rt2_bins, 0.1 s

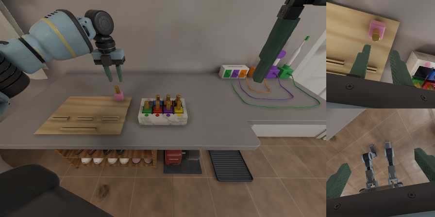R 423 -100 328, 0 0 -100, 0 -100 0, 110. L 609 411 137, 0 0 -100, 38 -93 0, 34. Base. Camera 220 30 406, 69 27 -67, 36 -93 0

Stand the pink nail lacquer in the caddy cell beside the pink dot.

0 128 128 128 128 128 128 0 129 131 126 128 128 128 174 128 128 128
